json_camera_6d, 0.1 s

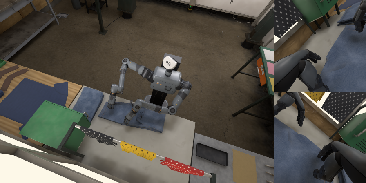R -271 163 1514, -10 67 74, -24 70 -67, 37, tips 17 20 123, 26 73 124, 6 74 124, -15 73 121. L -87 286 1442, -5 51 86, 69 -61 39, 96, tips 17 13 122, 29 -106 123, 6 -107 125, -18 -108 121. Base. Camera 2290, 5 -51 -86
{"right": {"position": [-0.271, 0.163, 1.514], "rotation": [0.965, 0.247, -0.090, -0.243, 0.704, -0.668], "gripper": 0.037, "thumb": [0.017, 0.020, 0.123], "index": [0.026, 0.073, 0.124], "middle": [0.006, 0.074, 0.124], "ring": [-0.015, 0.073, 0.121]}, "left": {"position": [-0.087, 0.286, 1.442], "rotation": [-0.724, -0.610, 0.322, 0.689, -0.608, 0.395], "gripper": 0.096, "thumb": [0.017, 0.013, 0.122], "index": [0.029, -0.106, 0.123], "middle": [0.006, -0.107, 0.125], "ring": [-0.018, -0.108, 0.121]}, "base": [0.000, 0.000, 0.000]}

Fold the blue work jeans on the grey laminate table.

{"right": {"position": [-0.270, 0.160, 1.514], "rotation": [0.965, 0.248, -0.090, -0.243, 0.701, -0.671], "gripper": 0.037, "thumb": [0.017, 0.020, 0.123], "index": [0.026, 0.074, 0.124], "middle": [0.006, 0.074, 0.124], "ring": [-0.015, 0.073, 0.121]}, "left": {"position": [-0.086, 0.282, 1.442], "rotation": [-0.723, -0.610, 0.324, 0.689, -0.606, 0.398], "gripper": 0.096, "thumb": [0.017, 0.013, 0.122], "index": [0.029, -0.106, 0.124], "middle": [0.006, -0.107, 0.125], "ring": [-0.018, -0.107, 0.121]}, "base": [0.012, 0.000, 0.000]}
